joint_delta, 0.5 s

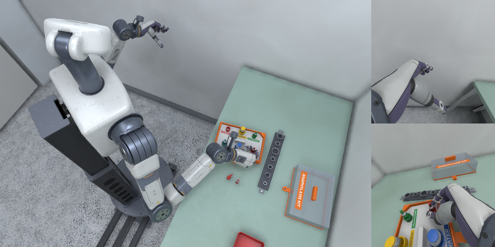R joints -13 21 4 117 -13 -56 105, 514 -380 61, 73 21 -65, 28 -96 0, 7, tips 15 32 125, 15 63 125, 7 45 63, -10 43 56, -22 41 51. L joints -1 21 19 139 27 -83 66, 483 306 233, 53 -52 -67, -70 -71 0, 96, tips 15 12 123, 21 -106 124, 4 -106 125, -13 -107 122, -28 -104 102. Torso joints 778. Base. Camera 32 -570 1171, 25 39 -89, 82 -57 -2

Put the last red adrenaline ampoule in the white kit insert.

R503503502510506488495503t501496500i500501500m500498510r500497509l501498506 Lt500499500i500500500m500500500r500500500l500500501 B500500500
